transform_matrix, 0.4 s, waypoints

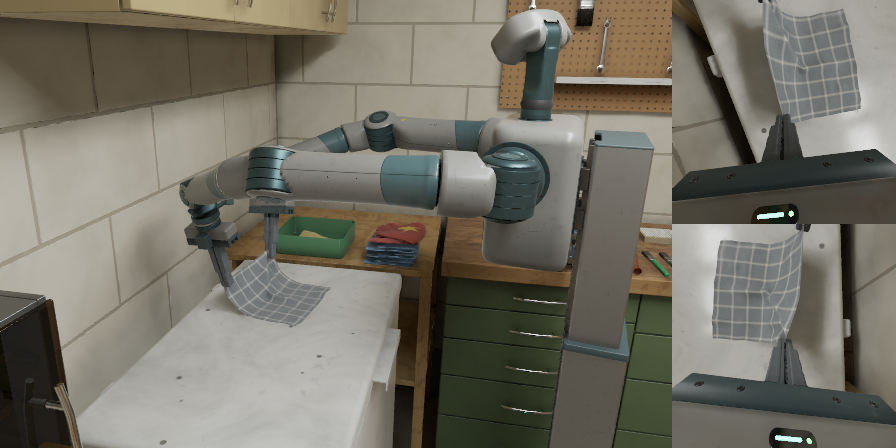R 761 -86 83, -10 28 -96, 99 1 -10, 2. L 762 137 83, -10 -23 -97, -99 1 10, 2. Base. Camera -35 1243 665, 38 -87 -30, -91 -40 1
right matrix: 0.015 0.995 -0.102 0.761 0.961 0.014 0.277 -0.086 0.277 -0.102 -0.956 0.083; gripper: 0.002
left matrix: 0.013 -0.995 -0.101 0.762 -0.973 0.011 -0.230 0.137 0.230 0.101 -0.968 0.083; gripper: 0.002
base: 0.000 0.000 0.000

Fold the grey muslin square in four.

right matrix: 0.015 0.995 -0.098 0.769 0.961 0.013 0.275 -0.086 0.275 -0.099 -0.956 0.081; gripper: 0.000
left matrix: 0.012 -0.995 -0.098 0.769 -0.973 0.011 -0.228 0.137 0.228 0.099 -0.969 0.081; gripper: 0.000
